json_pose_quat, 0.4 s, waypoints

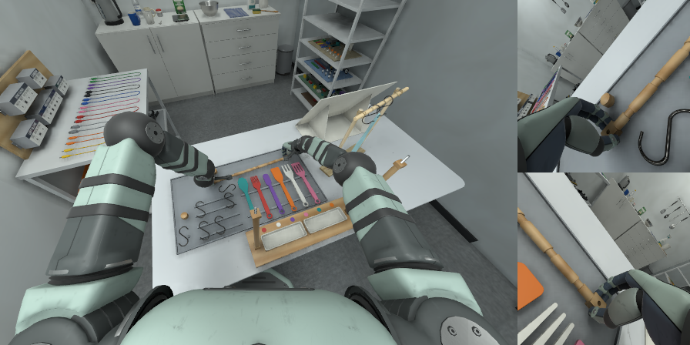R 696 -140 21, 0 0 -100, 92 38 -1, 15, tips 13 26 104, 20 53 106, 5 53 105, -8 34 49. L 545 217 22, 0 1 -100, -91 -41 0, 15, tips 13 -25 105, 20 -52 105, 5 -52 105, -8 -36 47. Base. Head 0 55. Camera 128 0 696, 57 0 -82, 0 -100 0
{"right": {"position": [0.696, -0.140, 0.021], "rotation": [0.001, -0.556, -0.831, 0.003], "gripper": 0.015, "thumb": [0.013, 0.026, 0.104], "index": [0.020, 0.053, 0.106], "middle": [0.005, 0.053, 0.105], "ring": [-0.008, 0.034, 0.049]}, "left": {"position": [0.545, 0.217, 0.022], "rotation": [0.002, -0.839, 0.545, 0.004], "gripper": 0.015, "thumb": [0.013, -0.025, 0.105], "index": [0.020, -0.052, 0.105], "middle": [0.005, -0.052, 0.105], "ring": [-0.008, -0.036, 0.047]}, "base": [0.000, 0.000, 0.000], "head": [0.002, 0.960]}

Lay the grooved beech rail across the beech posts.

{"right": {"position": [0.696, -0.139, 0.022], "gripper": 0.000, "thumb": [0.015, 0.043, 0.098], "index": [0.018, 0.044, 0.103], "middle": [0.004, 0.045, 0.101], "ring": [-0.008, 0.035, 0.047]}, "left": {"position": [0.545, 0.218, 0.024], "rotation": [0.002, -0.832, 0.554, 0.004], "gripper": 0.000, "thumb": [0.016, -0.040, 0.101], "index": [0.018, -0.045, 0.103], "middle": [0.005, -0.045, 0.102]}}
